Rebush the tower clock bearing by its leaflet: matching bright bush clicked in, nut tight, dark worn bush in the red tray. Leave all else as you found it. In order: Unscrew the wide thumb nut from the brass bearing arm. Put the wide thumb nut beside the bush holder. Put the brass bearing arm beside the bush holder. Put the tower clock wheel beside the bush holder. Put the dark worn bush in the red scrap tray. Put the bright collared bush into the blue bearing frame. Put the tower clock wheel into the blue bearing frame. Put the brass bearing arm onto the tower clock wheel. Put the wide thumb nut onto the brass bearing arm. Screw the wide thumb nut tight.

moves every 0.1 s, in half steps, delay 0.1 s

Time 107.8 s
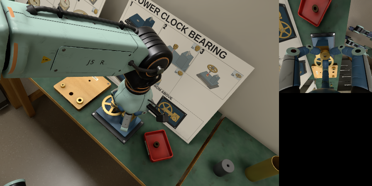C554 R521632319500600500404500471030t500477633i520512632m480512632e449543278

R500500500500506500500
R500500500500506500500t500505500i496498500m504497500
R500500500500510500500t500499500i496497500m504497500
R498500499500532500500i498499500m500499500
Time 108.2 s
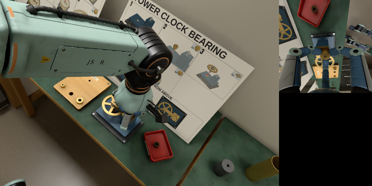C554 R522632319501600500403501475023t500481633i517510633m483510633e449543278

R498500499500560500500t500507495i490494493m510494493
R500500500500588500500t500516489i481490484m518489484
R500500500500606500500t500521485i476487477m525485477
R500498500500612500500m523486478
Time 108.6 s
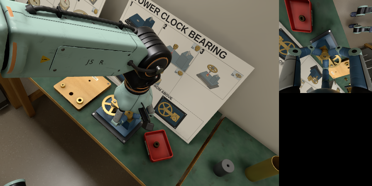C554 R521632319501600500404501527019t500481631i514508631m485509631e449542278

R500498500500614500500t500518487i478487480m523486479
R501498498500618500500
R501496498502616501500
R501496498502614501500
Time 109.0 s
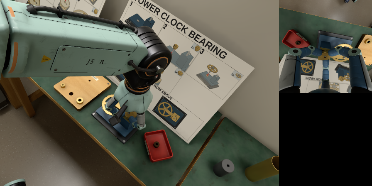C554 R521632319501600499458501591018t500482631i514508631m485509631e449543278

R499496498500616500500
R499496498500614500500
R499496498500614500500
R499496498500614500500
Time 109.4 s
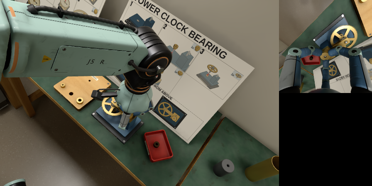C554 R521632320501600500542500591018t500482631i514508631m486510631e449543278

R499496498502616501500
R499496498502616499500t500517488i477487480m522484479
R499496498500612500500
R497496497500594500500
